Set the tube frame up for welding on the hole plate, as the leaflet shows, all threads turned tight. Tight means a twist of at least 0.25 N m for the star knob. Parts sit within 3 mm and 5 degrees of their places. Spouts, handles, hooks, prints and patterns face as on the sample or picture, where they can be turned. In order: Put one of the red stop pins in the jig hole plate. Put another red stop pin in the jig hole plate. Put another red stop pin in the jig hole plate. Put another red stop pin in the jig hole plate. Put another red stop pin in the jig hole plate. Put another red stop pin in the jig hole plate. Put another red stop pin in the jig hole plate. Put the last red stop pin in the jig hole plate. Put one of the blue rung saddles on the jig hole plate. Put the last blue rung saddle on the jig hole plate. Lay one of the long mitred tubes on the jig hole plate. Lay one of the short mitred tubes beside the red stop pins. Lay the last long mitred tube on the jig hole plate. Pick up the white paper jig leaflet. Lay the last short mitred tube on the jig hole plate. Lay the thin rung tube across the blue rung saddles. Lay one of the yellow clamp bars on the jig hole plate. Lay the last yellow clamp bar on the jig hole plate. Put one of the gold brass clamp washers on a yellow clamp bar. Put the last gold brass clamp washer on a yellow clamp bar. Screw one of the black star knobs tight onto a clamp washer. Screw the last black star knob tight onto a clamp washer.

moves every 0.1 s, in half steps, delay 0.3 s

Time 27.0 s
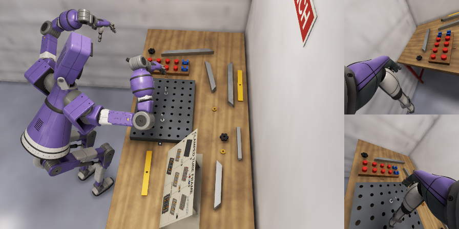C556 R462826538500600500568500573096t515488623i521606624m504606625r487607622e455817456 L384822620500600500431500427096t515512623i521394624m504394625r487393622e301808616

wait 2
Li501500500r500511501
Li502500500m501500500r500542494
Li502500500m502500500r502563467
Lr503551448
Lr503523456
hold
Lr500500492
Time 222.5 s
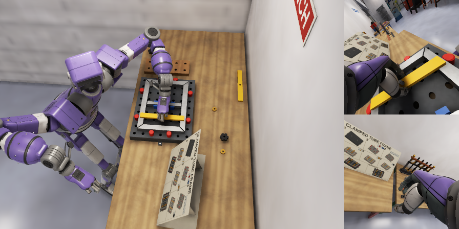C556 R408803366499600500589501455040t515519624i524575626m507575626r490541566e315749399 L474862494500600500510500600028t515476624i523433626m506433625r490457556e458797587

L558470494498480500500t500506500i500493500r500501505
L580480490498472500500t500504500r500501505
L593490487498466500500t500501500r500501505e528496478
L605500486498462500500r500501505
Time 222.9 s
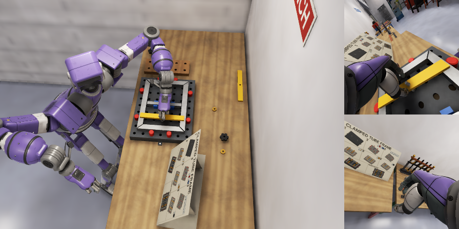C556 R408803366499600500589501455040t515519624i524575626m507575626r490541566e315749399 L478855494500600499504501600037t515480624i523427626m506428625r490458558e458796587

L607506488498462498500m501499501r500501504
L603514489498464498500
L597518489498466498500
L583518490498470498500
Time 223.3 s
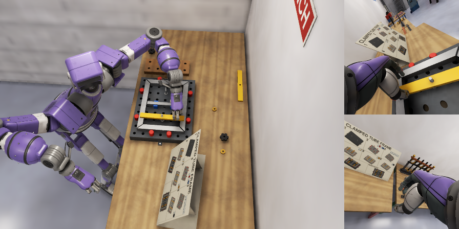C556 R408803366499600500589501455040t515519624i524575626m507575626r490541566e315749399 L501854491500600498477502597042t515482624i523425626m506425625r490459565e464796582

L568516491500476498500
L544510495500484498500
L528508498500490498500
hold
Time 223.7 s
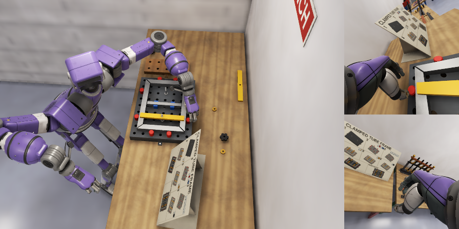C556 R408803366499600500589501455040t515519624i524575626m507575626r490541566e315749399 L518857489501600497457503590043t515482624i523424626m507424626r490460566e470798575

hold
L500500500500500500500
hold
hold
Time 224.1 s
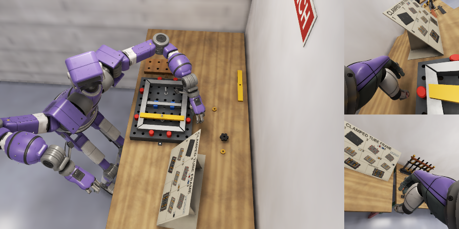C556 R408803366499600500589501454040t515519624i524575626m507575626r490541566e315749399 L522858489502600497453504588043t515482624i523424626m507424626r490460566e472798574

B501500501
B506503509
B514509523
B524515541
B533521556
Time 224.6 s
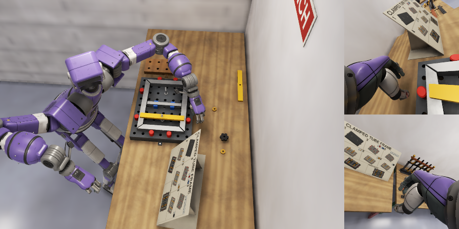C556 R410803366500600500590500456040t515519624i524575626m507575626r490541566e317749399 L523857491502600497452504587043t515482624i523424626m507424626r490460566e472798575

B539526566
B541528570
B542528571
B538525565
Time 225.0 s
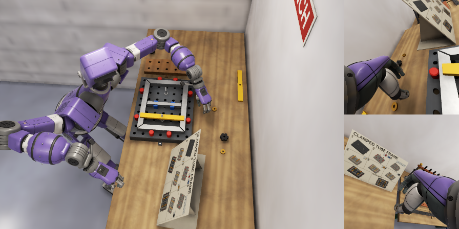C556 R447803376499600500596501471040t515519624i524575626m507575626r490541566e345749393 L538858517502600497438504578043t515482624i523424626m507424626r490460566e473798590

B533522557
B525516544
B516510527
hold
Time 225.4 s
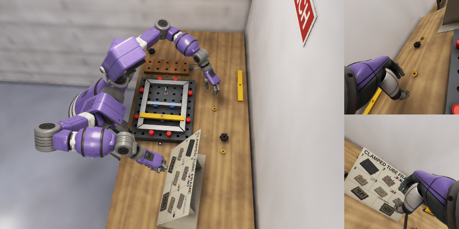C556 R482803392499600500599501487040t515519624i524575626m507575626r490541566e383749393 L548858546502600497426504567043t515482624i523424626m507424626r490460566e471798610

L496496496
hold
hold
hold
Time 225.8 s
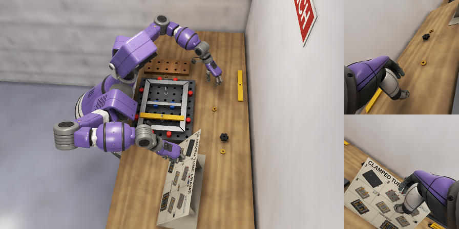C556 R490803398499600500600501492040t515519624i524575626m507575626r490541566e392749394 L549858555503600497423504564043t515482624i523424626m507424626r490460566e470798615

hold
hold
hold
L506502502500498500500t500498500i501501500m500501500
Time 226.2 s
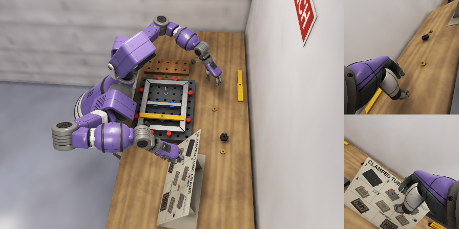C556 R490803398499600500600501492040t515519624i524575626m507575626r490541566e392749393 L549858555503600497423504564043t515482624i523424626m507424626r490460566e470798614

L512502505500496500500
L525504508500490500500t500499500i500501500
L537508511500486500500
L551512516500480498500
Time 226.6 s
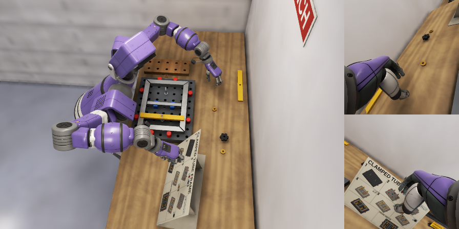C556 R490803398499600500600501492040t515519624i524575626m507575626r490541566e392749393 L551858555503600497422504562040t515481624i524425626m506425626r490460566e471798614

L564512521500476498500
L578514526500470498500
L586518528500466498500
L592520531500464496500e551510458
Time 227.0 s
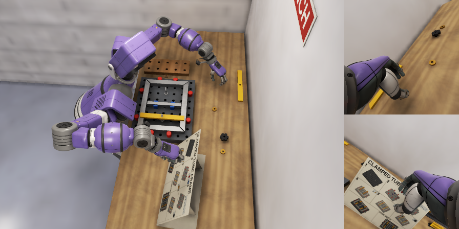C556 R490803398499600500600501492040t515519624i524575626m507575626r490541566e392749393 L560860559503600498415504552040t515481624i523425626m506425626r490460566e476800611

L594520531500464496500e555510450
L590520530500466496500e552512446
L584526528502468496500
L566532523502474498500
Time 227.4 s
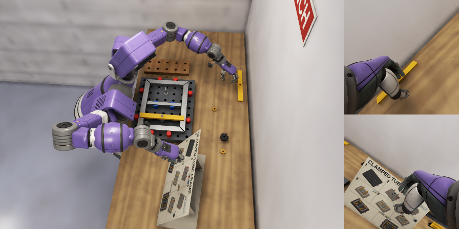C556 R490803398499600500600501492040t515519624i524575626m507575626r490541566e392749394 L579864565505600498405505530040t515481624i523425626m506425626r490460566e486802602

L549530516502480498500
L529526510500488498500
L516520505500494498500
L506512504
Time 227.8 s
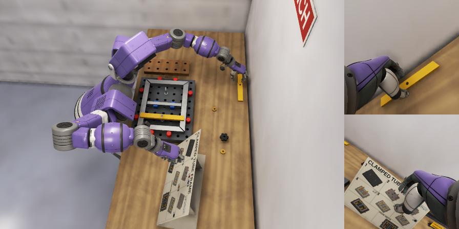C556 R490803398499600500600501492040t515519624i524575626m507575626r490541566e392749394 L594870570506600499401506510040t515481624i523425626m506425626r490460566e495806591

hold
hold
hold
L502506494
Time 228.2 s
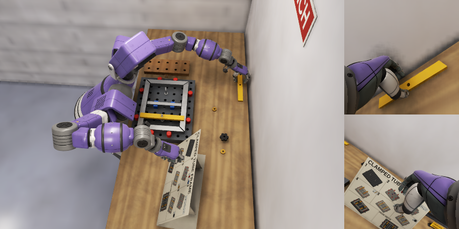C556 R490803398499600500600501492040t515519624i524575626m507575626r490541566e392749394 L595872570507600499401507509040t515481624i523425626m506425626r490460566e497808588

L505514490502500500500
L505526490
L502532496
L500530500
L500522500
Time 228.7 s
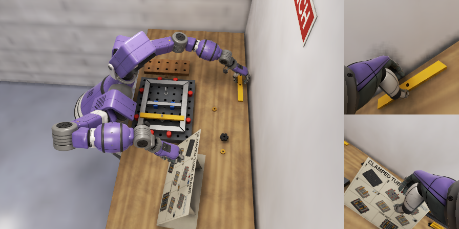C556 R490803398499600500600501492040t515519624i524575626m507575626r490541566e392749394 L596874569507600500401507509040t515481624i523425626m506425626r490460566e498809586

hold
hold
hold
L500500502t500497500i500504500m500504500
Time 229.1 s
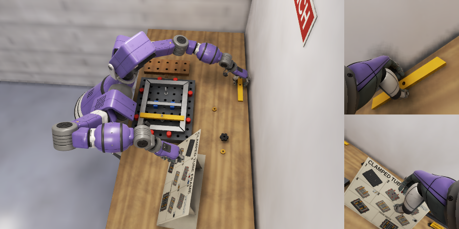C556 R490803398499600500600501492040t515519624i524575626m507575626r490541566e392749394 L596880568507600500401507509040t515481624i523425626m506425626r490460566e498812584

Lt500495500i500506500m500506500
Li500506500m500506500
Lt500495500i500506500m500506500
Lt500496500i500506500m500506500
Lt500496500i500501499m500501499
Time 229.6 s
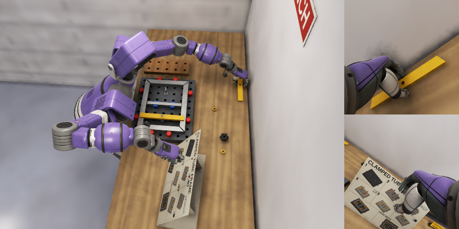C556 R490803398499600500600501492040t515519624i524575626m507575626r490541566e392749394 L596880569507600500401507509033t515478624i523430626m506430626r490460566e498812584

Lt500496499i500504499m500504498
Lt501485496i499509498m499508497r500500498
Lt502476492i498514496m499513495r500500497
Lt503474491i498515495m499514494
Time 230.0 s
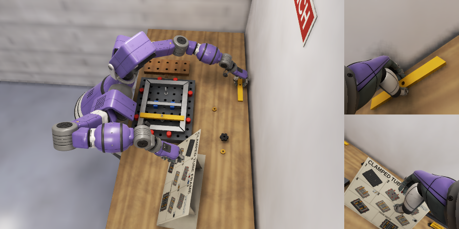C556 R490803398499600500600501492040t515519624i524575626m507575626r490541566e392749394 L596880569507600500401507509027t515474625i524433626m507433626r490460566e498812584

L500498500t503473491i498515495m500515494r500500497
L500492500r500500497
L498482500m499514495
L492466501500502498500r500500497
L484450499500508498500
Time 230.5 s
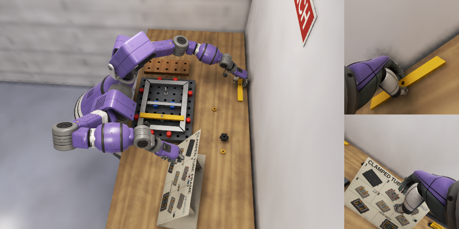C556 R490803398499600500600501492040t515519624i524575626m507575626r490541566e392749394 L596880569507600500401507509024t515473624i524434625m507434625r490460562e498812585

L460440499498518498500e468466558
L436440499498528500500r500499498e451464574
L410446502500538500500e434468583
L394452502500546500500e422474582
